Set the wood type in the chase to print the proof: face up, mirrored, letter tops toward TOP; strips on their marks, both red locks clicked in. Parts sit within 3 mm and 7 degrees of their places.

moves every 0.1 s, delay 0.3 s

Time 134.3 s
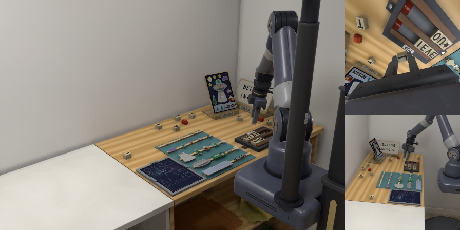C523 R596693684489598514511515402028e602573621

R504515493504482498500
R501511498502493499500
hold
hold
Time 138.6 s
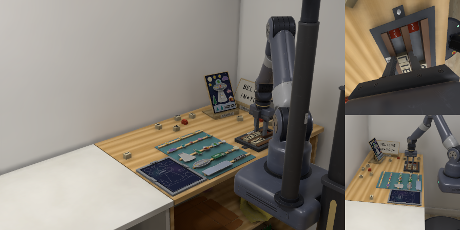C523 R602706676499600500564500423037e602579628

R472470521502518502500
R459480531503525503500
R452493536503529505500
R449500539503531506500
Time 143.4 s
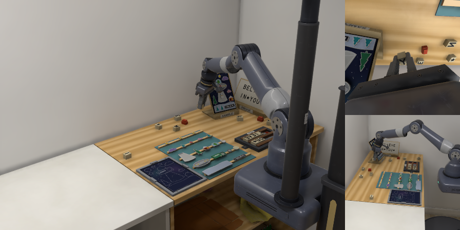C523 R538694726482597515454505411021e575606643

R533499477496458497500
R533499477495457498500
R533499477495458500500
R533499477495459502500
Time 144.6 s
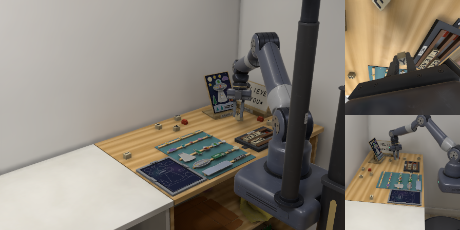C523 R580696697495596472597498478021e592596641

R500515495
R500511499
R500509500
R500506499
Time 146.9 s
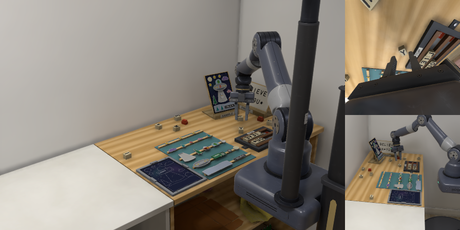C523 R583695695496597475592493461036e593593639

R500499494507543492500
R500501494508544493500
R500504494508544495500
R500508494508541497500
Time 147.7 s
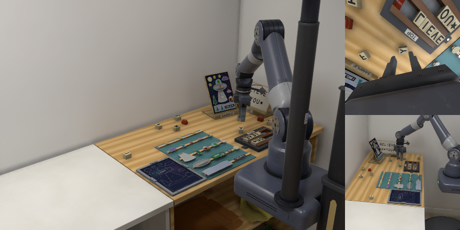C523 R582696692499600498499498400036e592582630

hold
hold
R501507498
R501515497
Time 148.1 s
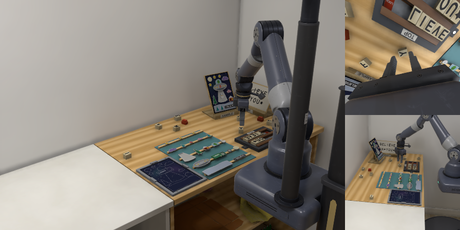C523 R582700691500600500488500401036e592583631

R501518497
R501515499
R501508499
hold
hold
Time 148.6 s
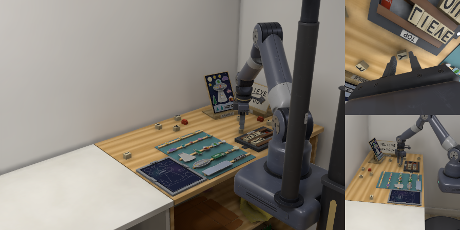C523 R583705691500600500489500401036e591586633

R500499500500499500485
hold
R500500499
hold
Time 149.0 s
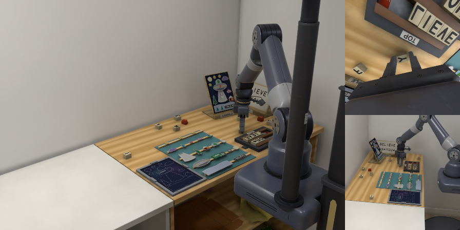C523 R583708691500600500489500401036e591587634

hold
hold
hold
hold
hold
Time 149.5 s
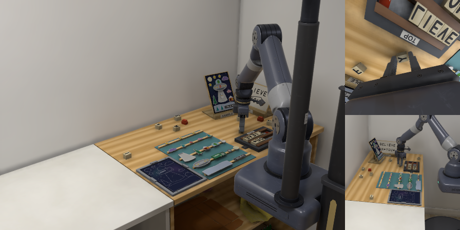C523 R583708691500600500489500401029e591587634

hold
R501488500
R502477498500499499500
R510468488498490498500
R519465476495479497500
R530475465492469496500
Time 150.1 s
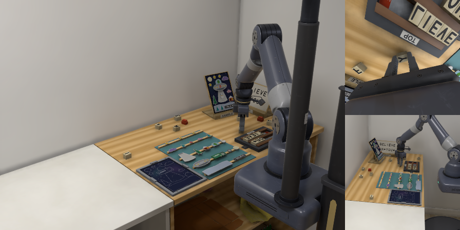C523 R583706691500600500489500401028e591586634

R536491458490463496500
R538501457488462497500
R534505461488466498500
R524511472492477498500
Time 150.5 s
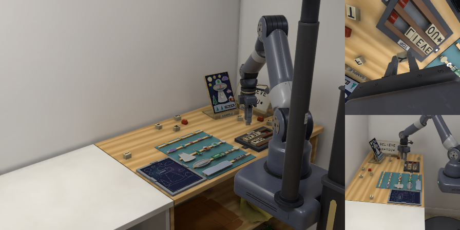C523 R590694682505600495517494402029e594577625

R513515484496489499500
R505511494499496500500
R501504498500499500500
hold
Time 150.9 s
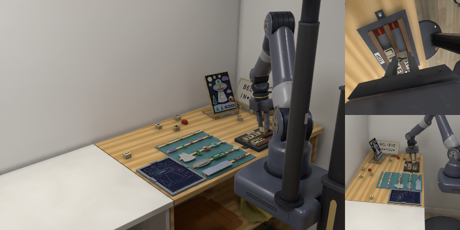C523 R604696666513598484560479423028e599574622

R500499500
R500500500
R500505500501500500500
R500509500
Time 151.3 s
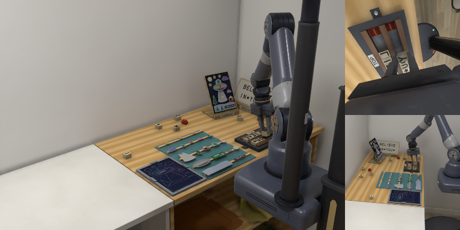C523 R605699664514597483562478425028e599575623

R500510500501501500500
R500507500
R499504501
R498501502
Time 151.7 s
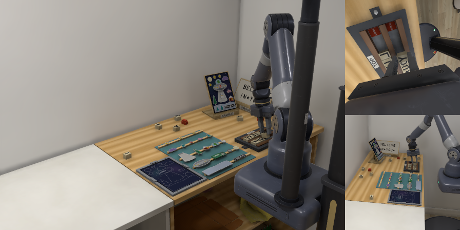C523 R605701665514598484562478425028e599576624

R498500501501500501500
R500500500503500502500
R501502499507500506500
R501504498510500509500
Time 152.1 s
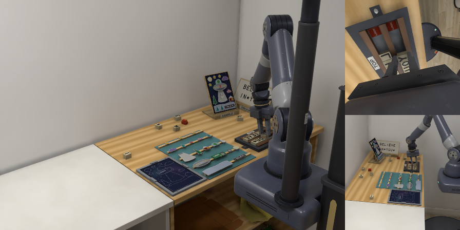C523 R605703665514598484562479424028e599577626

R500504497511500508500
R500505496509500506500
R499505497505500504500
R499505498
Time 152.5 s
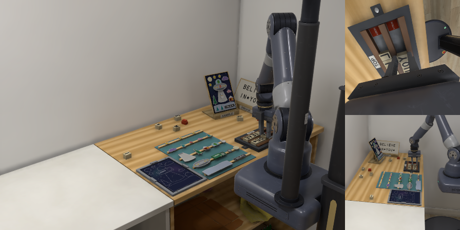C523 R605705665505600495563493423028e601575624

R499504499
R500502499
hold
hold
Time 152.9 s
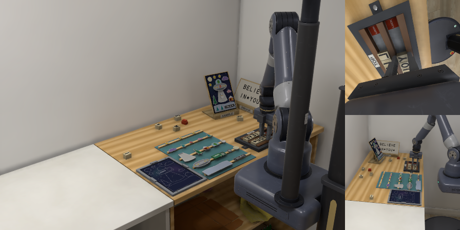C523 R604706664500600502563501423028e603574622

R500500499
R500499499
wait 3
R500500499500500500510
R500500499500500500509
hold
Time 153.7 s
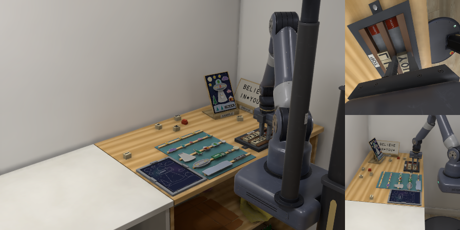C523 R604706664500600501563501423028e603574622

hold
R500499500
hold
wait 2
R500490499
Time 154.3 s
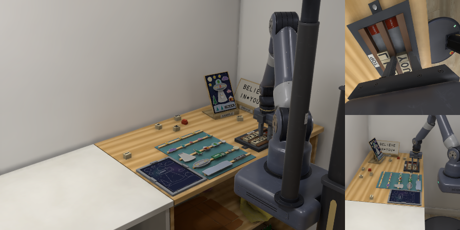C523 R604706664500600501563501423037e603574622

R498479501500501500500
R487470508501507501500
R473469517502513502500
R460479526503520503500
R452493531503524504500
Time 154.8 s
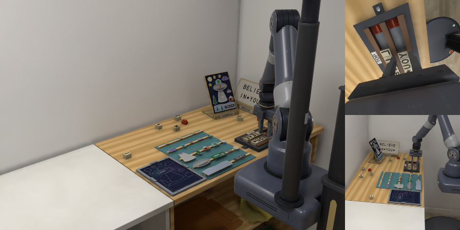C523 R603701664500600502562501422037e603571619

R448500534503526505500
R448500534503527506500
R448499534503527506500
R450500533503526506500
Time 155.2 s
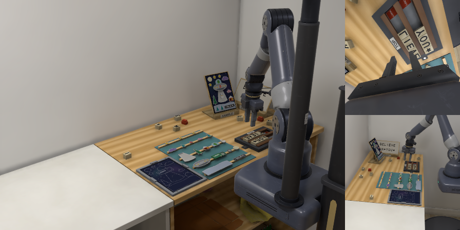C523 R586693676497600506535507407037e596570617

R450500533503525507500
R449500533502526508500
R450499533502526508500
R449499534502526508500
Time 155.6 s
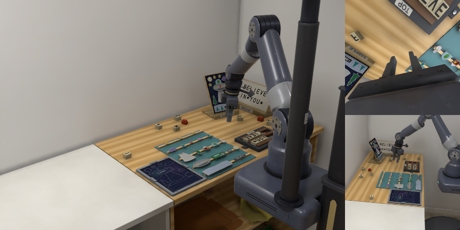C523 R563693691492599513496513401037e586577624

R449499533501525508500
R450499533501525509500
R450499533501525509500
R450500533501525509500
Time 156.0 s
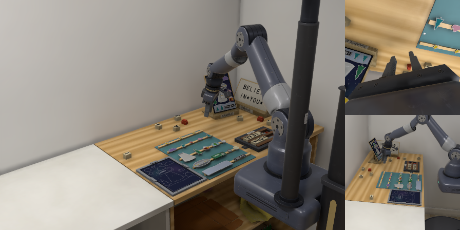C523 R541693706487597519457512410037e576586630

R454504531500523509500
R461509528500519508500
R473514521501512506500
R488516512501505503500
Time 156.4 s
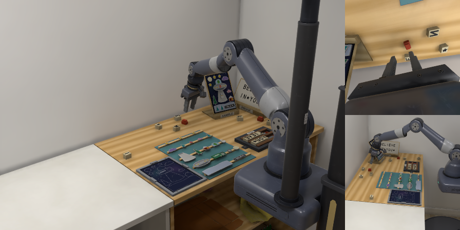C523 R519693720483595525427505432037e565601636

R497510505
hold
hold
hold
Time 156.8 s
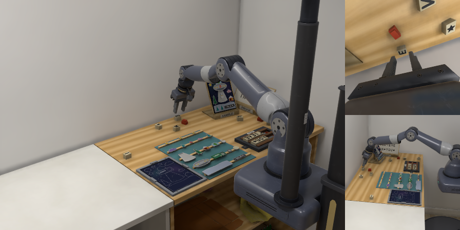C523 R509699728481594528417500444037e559618641

hold
R499507502500501500500
R497514504500503500500
R497518505
R497514504
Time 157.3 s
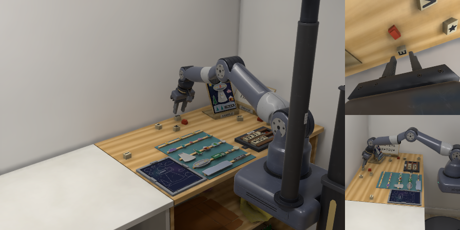C523 R509700729481594528417500444037e559620641

R499508502
hold
hold
hold
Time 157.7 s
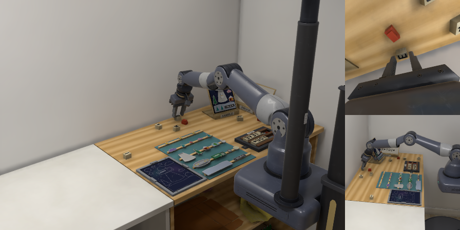C523 R507706731482594529416500447037e558628643

hold
R501499499500500500483
hold
hold
hold
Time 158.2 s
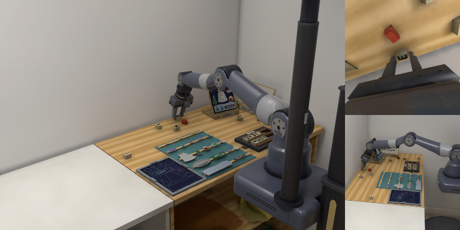C523 R507707731482594529416500446036e558629643

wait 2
R502490497
R505480493
R515467487500504500500
R526465480499508500500
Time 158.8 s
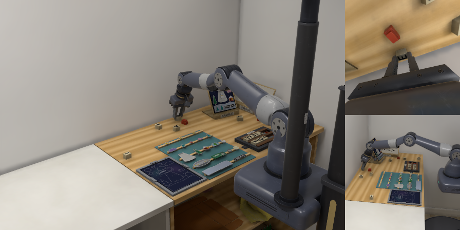C523 R507707731482594529416500446028e558629643

R539474476498514501500
R549490474498520502500
R555497473498523502500
R554499472498523502500
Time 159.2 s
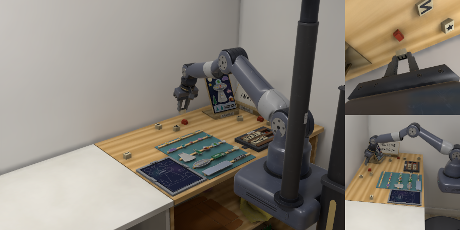C523 R515694724483594530412499453028e561610638

R555500472498524502500
R554500473499523502500
R554500473500523502500
R554499472500523502500
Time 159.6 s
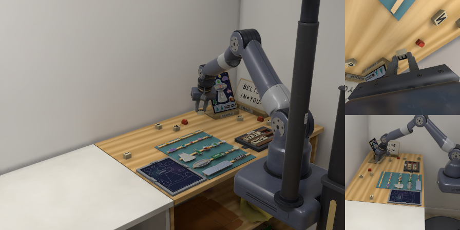C523 R538693713490594532401495485028e571591631

R554499473500523503500
R553499474501523503500
R554499473501523503500
R554499473502523503500
